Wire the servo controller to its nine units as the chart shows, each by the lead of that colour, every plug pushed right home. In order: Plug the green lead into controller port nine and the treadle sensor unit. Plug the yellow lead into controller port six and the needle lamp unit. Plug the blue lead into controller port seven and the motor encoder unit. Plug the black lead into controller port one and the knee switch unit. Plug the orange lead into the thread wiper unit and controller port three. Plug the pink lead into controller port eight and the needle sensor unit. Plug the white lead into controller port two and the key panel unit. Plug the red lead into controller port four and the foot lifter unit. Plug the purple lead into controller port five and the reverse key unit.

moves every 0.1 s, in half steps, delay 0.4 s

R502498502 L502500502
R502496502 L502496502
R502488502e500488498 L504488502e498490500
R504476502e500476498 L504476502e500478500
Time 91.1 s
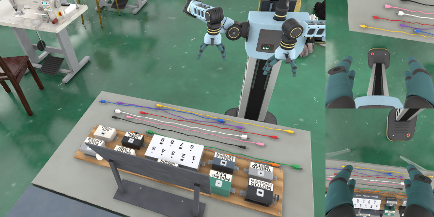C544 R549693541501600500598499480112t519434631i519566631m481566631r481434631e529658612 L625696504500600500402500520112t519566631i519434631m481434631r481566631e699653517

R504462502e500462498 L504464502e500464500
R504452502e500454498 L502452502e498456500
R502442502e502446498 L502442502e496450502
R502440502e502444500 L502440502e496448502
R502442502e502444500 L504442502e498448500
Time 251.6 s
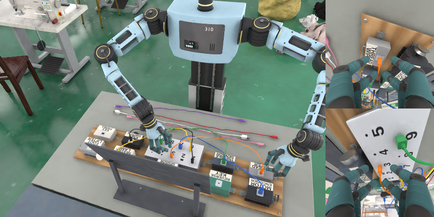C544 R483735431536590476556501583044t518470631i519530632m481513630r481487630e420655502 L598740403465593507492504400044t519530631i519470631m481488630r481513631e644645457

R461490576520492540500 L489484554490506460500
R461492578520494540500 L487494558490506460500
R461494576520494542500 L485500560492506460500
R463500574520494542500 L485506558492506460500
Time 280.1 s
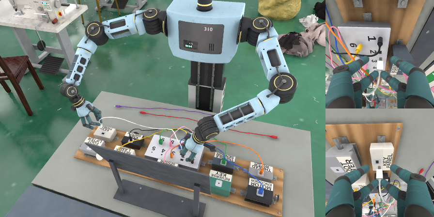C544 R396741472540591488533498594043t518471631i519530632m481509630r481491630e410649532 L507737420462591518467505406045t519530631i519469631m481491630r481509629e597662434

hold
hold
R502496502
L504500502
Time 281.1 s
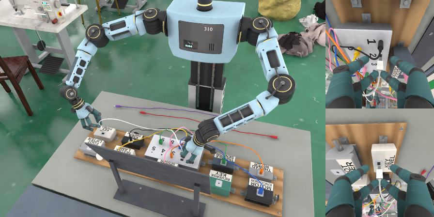C544 R396742472540591487534498594043t518471631i519530632m481509630r481491630e410649532 L508739420461591518467505406045t519530631i519470631m481491630r481509629e597662434

R504522498498502494500 L502522500504496508500
R502516500 L502518500
R502516502 L502516502
R502510502 L504512504
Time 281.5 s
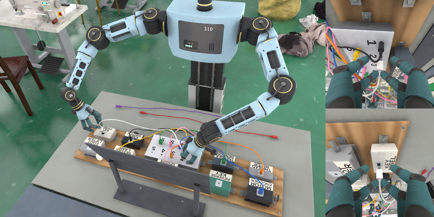C544 R396745471545588486534498594043t518471631i519530632m481509630r481491630e411652529 L508742420456588519470506405044t519530631i519470631m481491630r481509629e599665435

hold
hold
hold
L504502502
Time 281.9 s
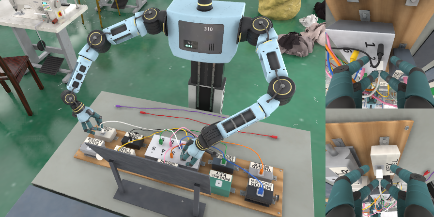C544 R396748471546588485535498594043t518471631i519530632m481509630r481491630e411654527 L507744420454587520470506405044t519530631i519470631m481491630r481508629e598666436

L504494502
L504492502
L504494502
L504498504
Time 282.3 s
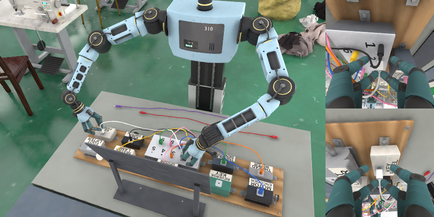C544 R396748471546588485535498594043t518471631i519530632m481509630r481491630e411655527 L507744420454587520470506405044t519530631i519470631m481491630r481508629e598666436

L504504504
L502510502
L502514502
L502512502
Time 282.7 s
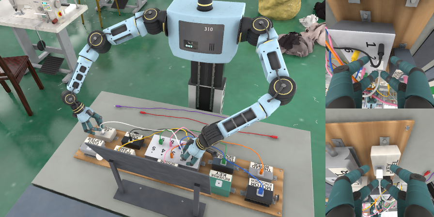C544 R396748471546588485535498594043t518471631i519530632m481509630r481491630e411655527 L508743420455587520470506405044t519530631i519470631m481491630r481509629e599666436

hold
hold
L504502500
L504494500
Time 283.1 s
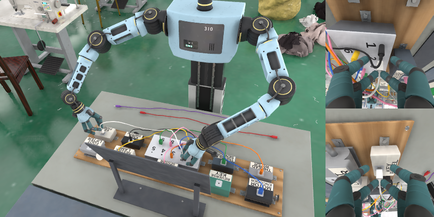C544 R396748471546588485535498594043t518471631i519530632m481509630r481491630e411654527 L508744420454587520470506405044t519530631i519470631m481490630r481508629e599666436

L502492500e498488494
Re500496492 L500494500
L500498500
L502504500
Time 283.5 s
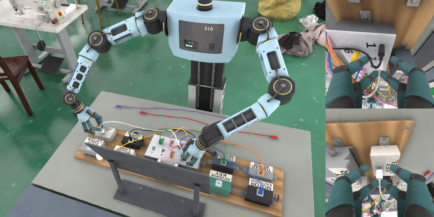C544 R396748471546588485535498594043t518471631i519530632m481509630r481491630e411655527 L508743420454587520470506405044t519530631i519470631m481491631r481508629e599666436

L502510500
L502512502
L502512502
hold
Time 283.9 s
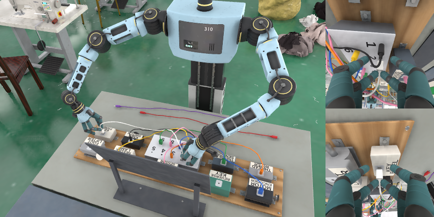C544 R396748471546588485534498594043t518471631i519530632m481509630r481491630e411654526 L508743420455587520470506405045t519530631i519470631m481491631r481509629e598665435

hold
hold
L504502502
L506494502
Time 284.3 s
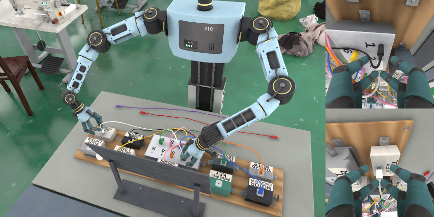C544 R396748471546588485534498594043t518471631i519530632m481509630r481491630e411654526 L507744420454587520470506405045t519530631i519470631m481490631r481508629e598665436

L506492500
hold
L504498500
L504504502
L504510502
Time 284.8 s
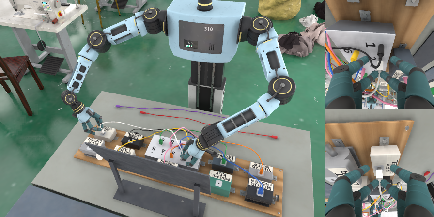C544 R396748471546588485534498594043t518471631i519530632m481509630r481491630e411654526 L508743420455587520470506405045t519530631i519470631m481490631r481508629e598665435

L502514502
hold
L504512502
hold
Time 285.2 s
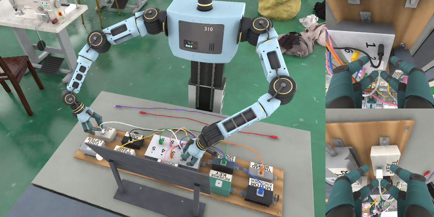C544 R396748471546588485534498594043t518471631i519530632m481509630r481491630e411654526 L508743420455587520470506405045t519530631i519469631m481490631r481508629e598665435

hold
L504502502
L504494502
L502492502
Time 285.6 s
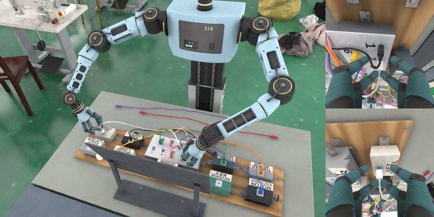C544 R396748471546588485534498594043t518471631i519530632m481509630r481491630e411654526 L508744420454587519470505405045t519530631i519469631m481490631r481508629e598666436

hold
L502496502
hold
hold
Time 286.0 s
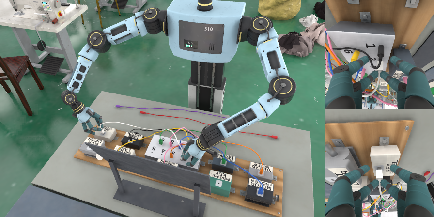C544 R396748471546588485534498594043t518471631i519530632m481509630r481491630e411654526 L508743420455587520470506405045t519530631i519469631m481490631r481508629e599665435

L498498502
L494498504500498500500
L494500504
L498504504
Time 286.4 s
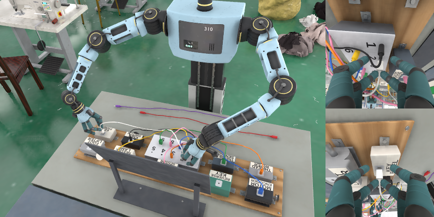C544 R396748471546588485534498594043t518471631i519530632m481509630r481491630e411654526 L508743420455587520470506405045t519530631i519469631m481490631r481508629e599665435

L502510502
L502514502
L502512502
hold
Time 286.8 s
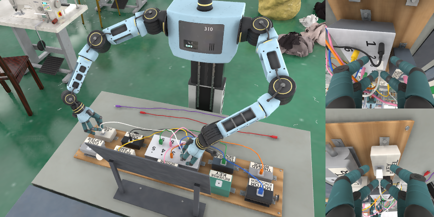C544 R396748471546588485534498594043t518471631i519530632m481509630r481491630e411654526 L507743420455587519471506405045t519530631i519469631m481490631r481508629e598665435

hold
hold
R502510500 L502512502
R504518500 L502522502
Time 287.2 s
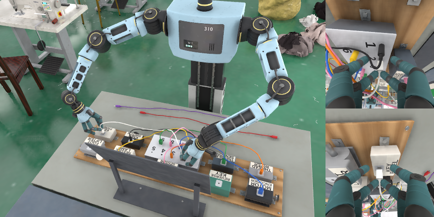C544 R396748471546588485534498594043t518471631i519530632m481509630r481491630e411654526 L507744420454587519471506405045t519530631i519469631m481490631r481508629e598666436

R504528502 L504530502
R502530502 L504532502
R502528502 L504532502
hold
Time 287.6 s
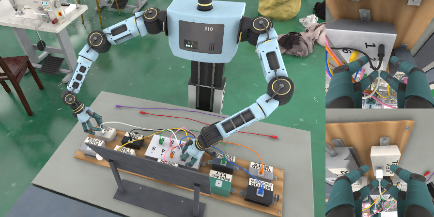C544 R396749471546588485535498594043t518471631i519530632m481508630r481491629e412655525 L507745420454587519471506404045t519530631i519469631m481490631r481508629e597666436

hold
R500518500 L502520502
R500508500 L502512502
R500500500 L502504502
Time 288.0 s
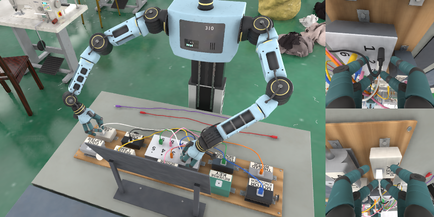C544 R397751471546587484535498594043t518471631i519530632m481508629r481490629e413657523 L507747420453586519471505405045t519530631i519469631m481490630r481508628e596668436

R500498500 L502502502
hold
hold
hold
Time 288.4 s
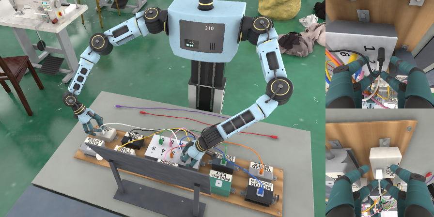C544 R397751471546587485535498594043t518471631i519530632m481508629r481490629e412656524 L507747420453586519471506404045t519530631i519469631m481490630r481508628e597668436

R502500502500500502500 Lm500495500r500507500
Lm500492500r500507499
Lm500492499r500507498
Lm500493499r500507498
Lm500500501r500501501
